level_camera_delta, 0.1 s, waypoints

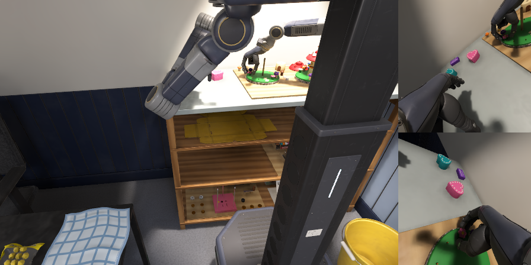R 251 393 1151, 0 100 0, -73 0 68, 27, tips 15 26 124, 24 68 125, 7 69 125, -10 41 62, -22 40 56. L 25 328 948, 0 100 0, 11 0 -99, 96, tips 15 12 123, 21 -106 124, 4 -106 125, -13 -107 122, -28 -104 102. Base. Camera 1303, -2 55 83, 100 3 0

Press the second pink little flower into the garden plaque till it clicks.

R500493500500500500496t500504500i500496500m500496500r500500504l501499503 L500500501500500500500 B500500500
